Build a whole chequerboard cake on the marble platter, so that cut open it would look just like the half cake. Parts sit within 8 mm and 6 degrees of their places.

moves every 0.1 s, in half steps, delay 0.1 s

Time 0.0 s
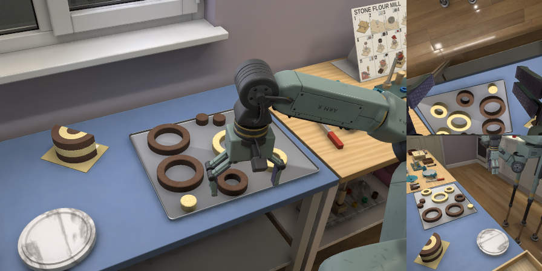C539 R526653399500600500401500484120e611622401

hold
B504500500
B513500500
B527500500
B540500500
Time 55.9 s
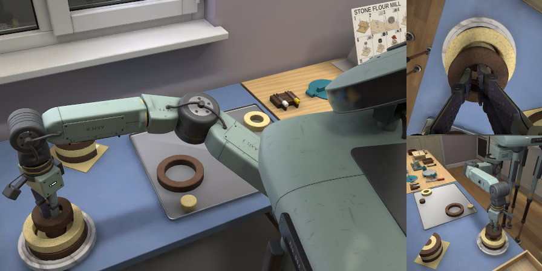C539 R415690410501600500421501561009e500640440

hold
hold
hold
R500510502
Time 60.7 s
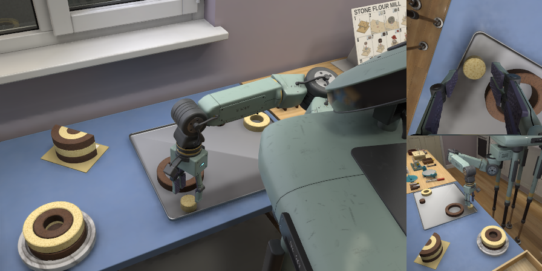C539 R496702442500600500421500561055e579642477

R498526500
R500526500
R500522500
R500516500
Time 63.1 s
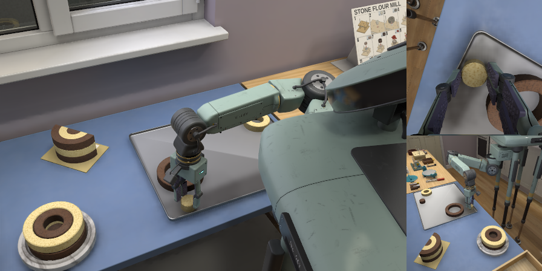C539 R495706442500600500421500561044e579643477

R494452498
R476456491
R459464484
R461478484
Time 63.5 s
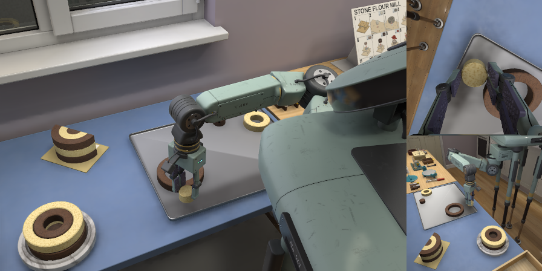C539 R492697441500600500421500561044e574639476

R473488489
R486496495
hold
hold
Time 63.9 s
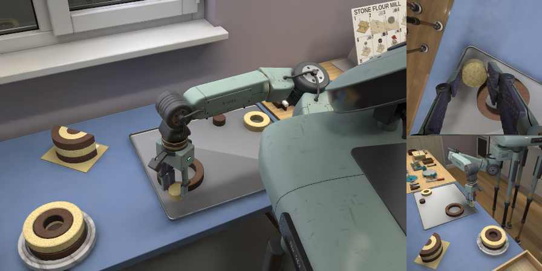C539 R487695439500600500421500561044e569637476

hold
R486498495
R467494487
R443490479
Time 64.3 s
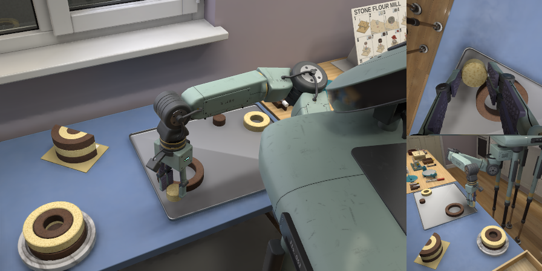C539 R484694438500600500421500561044e566637476

R425488471
R410486464
R404484460
R400484460
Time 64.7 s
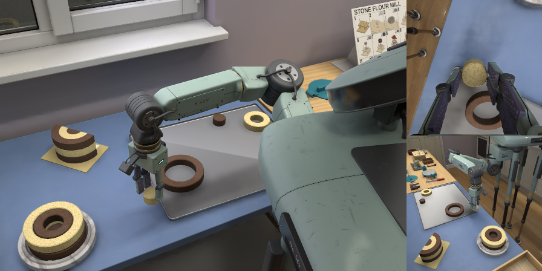C539 R469692432500600500421501561044e553635473

R400484460
R402484462
R400484460
R400484460
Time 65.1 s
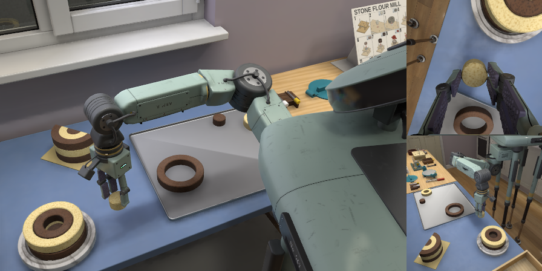C539 R446688423501600500421501561044e527634462

R400484460
R400486462
R402490462
R412498466
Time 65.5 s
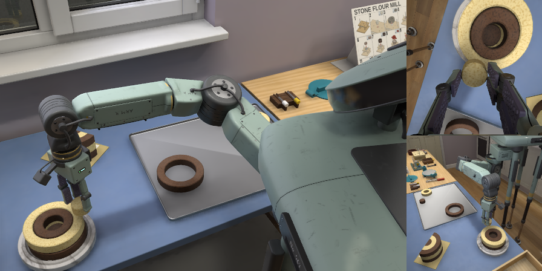C539 R425685415501600499421501561044e508636448

R425504471
R447514480
R474518491502500502500
R490514498
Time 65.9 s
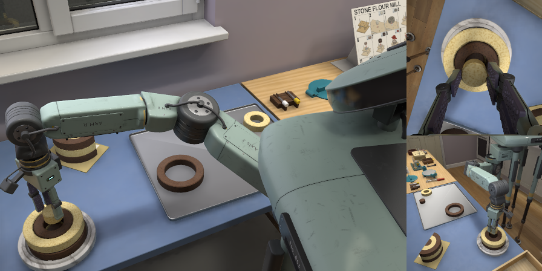C539 R414687411501600500421501561044e500638438

hold
hold
hold
R500508502
R498516502
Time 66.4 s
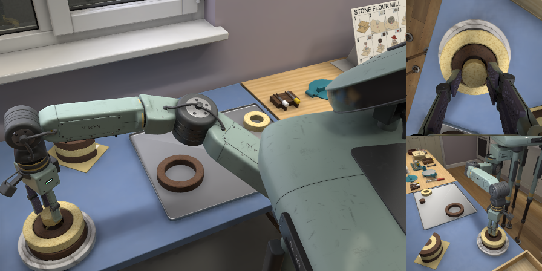C539 R413688411500600500421500561044e499639438

R498522500
R500522500
R500522500
R500520502
